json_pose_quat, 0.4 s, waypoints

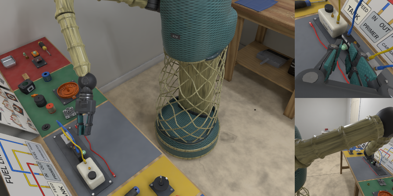R 890 -86 113, 68 34 -66, 43 -90 -2, 20. Camera 1274 617 1039, -55 -44 -71, -56 82 -8
{"arm": {"position": [0.890, -0.086, 0.113], "rotation": [0.101, -0.889, -0.195, -0.402], "gripper": 0.020}}

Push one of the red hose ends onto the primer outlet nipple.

{"arm": {"position": [0.868, -0.126, 0.113], "rotation": [0.221, -0.841, -0.364, -0.335]}}
